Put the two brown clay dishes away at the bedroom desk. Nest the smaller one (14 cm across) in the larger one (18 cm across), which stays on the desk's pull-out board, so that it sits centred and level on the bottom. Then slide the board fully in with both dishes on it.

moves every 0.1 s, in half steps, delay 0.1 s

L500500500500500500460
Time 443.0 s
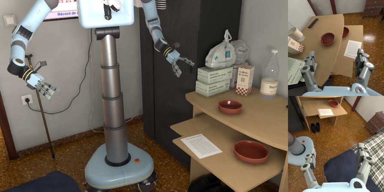C524 R390626549579559487504474404104e325565630 L562624625566556449429523434104e514567730

L509498494500500500460
L521494485500500500460
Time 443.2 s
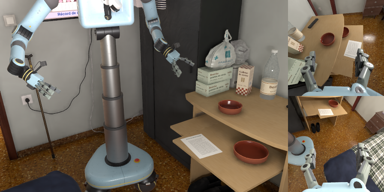C524 R390626549579559487504474404104e326565630 L562624625566556449429523434100e514567730

L542488470500500498460
L564482457500498498460
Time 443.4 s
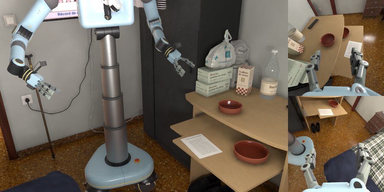C524 R389626549579559487504474404104e326565630 L564623624566556449429523434075e516568729

L580478447500492498467
L589476441498488500500
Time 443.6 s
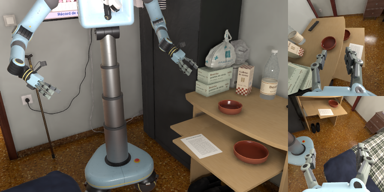C524 R390626549579559487504474404104e326565630 L571622619567555450430524433046e523569726

L592474436497484503500
L594474435495480507500
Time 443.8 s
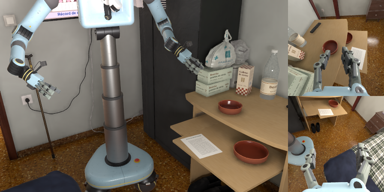C524 R390626549579559487504474404104e326565630 L580619613569555452433523430035e532570720

L594474437494474510500
L592476438492472512500
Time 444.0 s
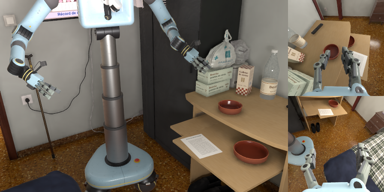C524 R390626549579559487504474404104e326565630 L590617606570556456437520425035e539571712

L587476441493470514500
L580478445493470516500
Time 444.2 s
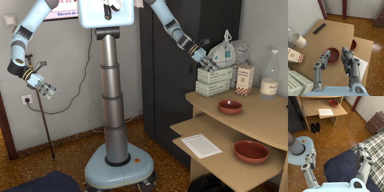C524 R390626549579559487504474404104e326565630 L599614600572558462444515418035e545573703

L564482457493476516500
L546488469494482512500
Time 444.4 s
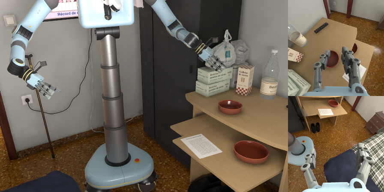C524 R390626549579559487504474404104e326565630 L607612595572562468452511413035e549574693

L525494484497490507500
L509498494498494502500
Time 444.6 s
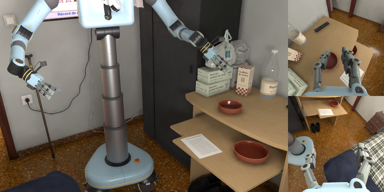C524 R390626549579559487504474404104e326565630 L612611592571564471457507410035e551573687

hold
hold
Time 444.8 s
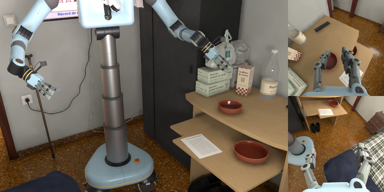C524 R390626549579559487504474404104e326565630 L612611592571564472458507409035e551574685

hold
R500502500 L500502500
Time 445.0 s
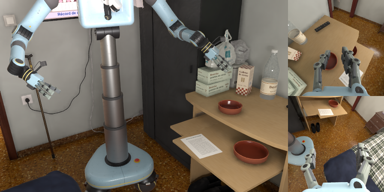C524 R390626549579559487504474404104e326565630 L612611592571564472458507409035e551574685

R500510500e500510500 L500510500e500510502
R500522500e498524500 L500522500e502524502
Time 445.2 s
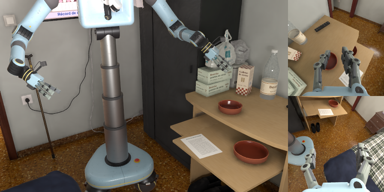C524 R390626549579559487504474404104e326566630 L612611592571564472458507409035e551574685

R500536500e498536500 L500536500e502536502
R500544500e500544500 L500544500e500544500
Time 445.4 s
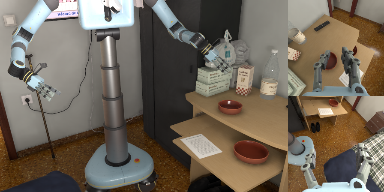C524 R390629549579559487504474404104e326568630 L612614592571564472458507409035e551576685

R500554500e506550501 L500554500e496548499
R500554500e506550501 L500554500e496548499
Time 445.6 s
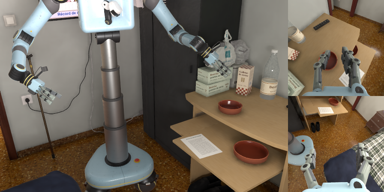C524 R390634549579559487504474404104e326572630 L612619591571564472458507409035e551580685

R500548500e502546500 L500548500e498544500
R500544502e498542500 L500542500e500544502
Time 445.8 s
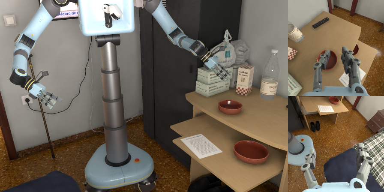C524 R390639549580559487504474404104e327577630 L612625591571564472458507409035e550585685

R500544502e498544500 L498544500e502544502
R500544502e498544500 L498546500e502544502
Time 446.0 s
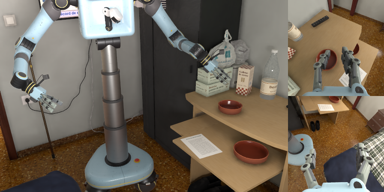C524 R390644549579559487504474404104e327582630 L612629591571564472458507409035e550590685

R500546500e500544500 L500546500e500544502
R498544500e498542498 L500542500e502542502
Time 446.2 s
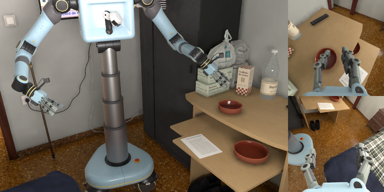C524 R390648549579559487504474404104e327586630 L612634591571564472458507410035e550594685

R500544500e498542498 L500542500e502542502
R500542500e498542498 L500544500e502544502
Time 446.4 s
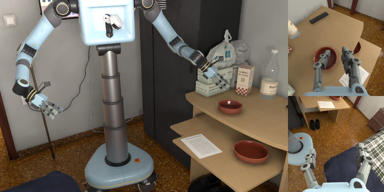C524 R389653549579559487504474404104e327591630 L612638591571564472458507410035e550599685

R500544500e498544498 L500544500e502544502
R500544500e498544498 L500546500e502544502
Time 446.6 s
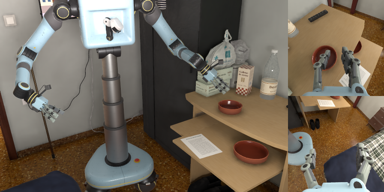C524 R390657549579559487504474404104e326595630 L612643591571564472458507410035e551603685

R500546500e500544498 L500546500e502544502
R500546500e500544500 L500546500e502544502
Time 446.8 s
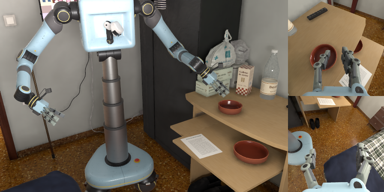C524 R390662549579559487504474404104e326600630 L612648591571564472458507410035e551608685

R500544500e498542498 L500542500e502542502
R500542500e498542498 L500542500e504542501
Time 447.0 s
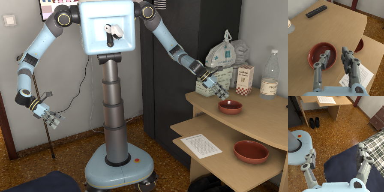C524 R390667549579559487504474404104e326604630 L612652591571564472458507410035e551612685

R498536500e493536497 L500536500e507540503
R500528500e489530498 L500528500e509534504
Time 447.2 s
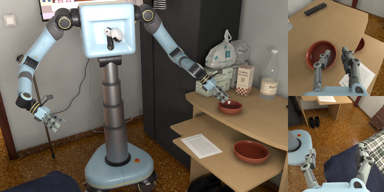C524 R390671549579559487504474404104e326609630 L612657591571564472458507410035e551617685

R500514500e491516498 L500514500e509520502
hold
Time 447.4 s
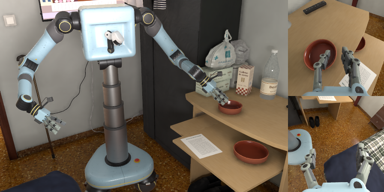C524 R390674549579559487504474404104e325612630 L612659591571564472458507410035e552620685

hold
hold
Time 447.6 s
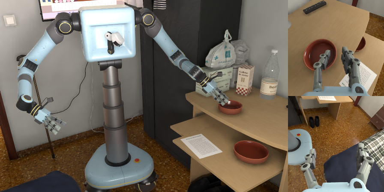C524 R390674549579559487504474404104e324612630 L612659591571564472458507410035e553621685

hold
hold
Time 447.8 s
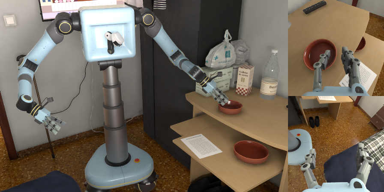C524 R390674549579559487504474404104e324612630 L612659591571564472458507410035e552621685

E428500
hold
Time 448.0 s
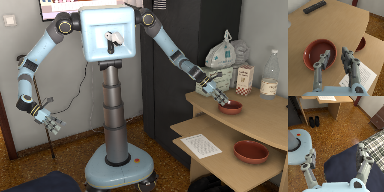C524 R390674549579559487504474404104e324612630 L612659591571564472458507410035e552621685

hold
hold
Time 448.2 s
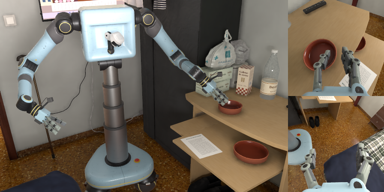C524 R390674549579559487504474404104e324612630 L612659591571564472458507410035e552621685

hold
hold
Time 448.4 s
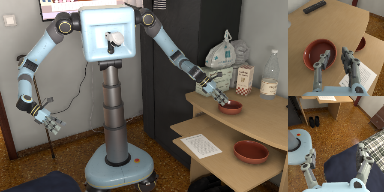C524 R390674549579559487504474404104e324612630 L612659591571564472458507410035e552621685

L507508496
L515518494
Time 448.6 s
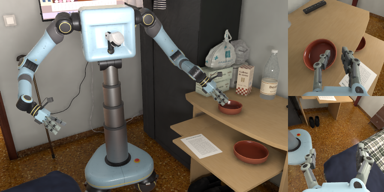C524 R390674549579559487504474404104e324612630 L612659591571564472458507410035e552621685

L520528492500502500500
L519534493
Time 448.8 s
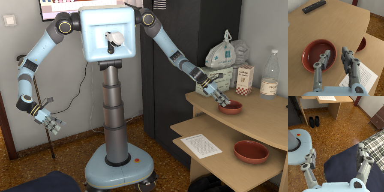C524 R390674549579559487504474404104e324612630 L614661591571564472458507409035e552622684

L513536495
L509536495
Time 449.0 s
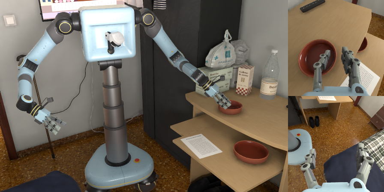C524 R390674549579559487504474404104e324612630 L616665590571564471457507410035e551623683

L505532497
L504528498
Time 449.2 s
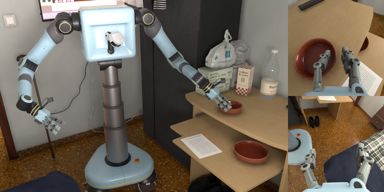C524 R390674549579559487504474404104e324612630 L617669589571564471457507410035e550624681

L500516500
hold
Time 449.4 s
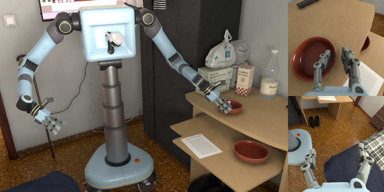C524 R390674549579559487504474404104e324612630 L617671589571564471457507410035e549625680

hold
L501500502500500500466
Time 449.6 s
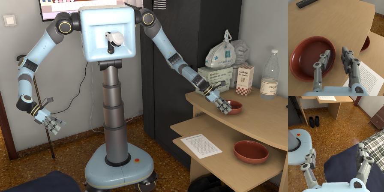C524 R390674549579559487504474404104e324612630 L617672589571564471457507410035e548625680

hold
hold
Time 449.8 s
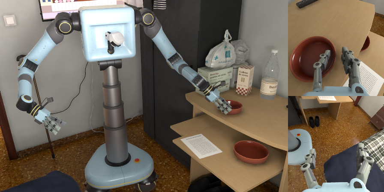C524 R390674549579559487504474404104e325613630 L617672589571564471457507410032e548625680

L500498500
hold
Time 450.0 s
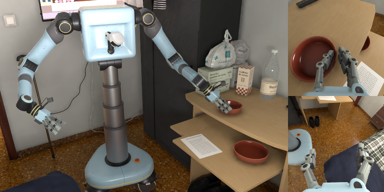C524 R390674549579559487504474404104e325613630 L617672589571564471457507410009e548625680

hold
hold
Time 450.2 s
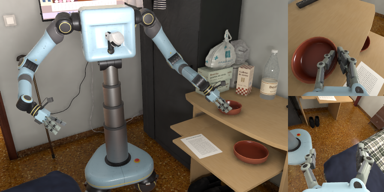C524 R390674549579559487504474404104e325613630 L617672589571564471457507410007e548625680

hold
L498496501
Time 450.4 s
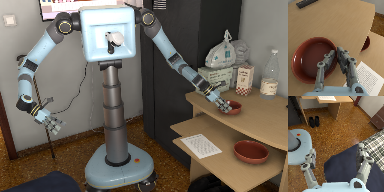C524 R390674549579559487504474404104e325613630 L617672589571564471457507410007e548625680

L497482499
L495468496
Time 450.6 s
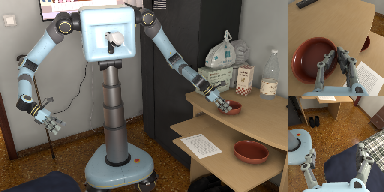C524 R390674549579559487504474404104e325613630 L617671589571564471457507410007e548625680

L495460496
L494460497
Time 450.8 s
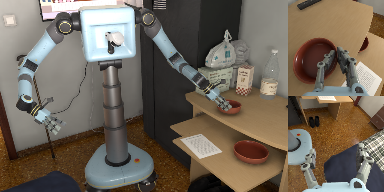C524 R390674549579559487504474404104e325613630 L617668589571564471457506410006e549624681

L495472498
hold
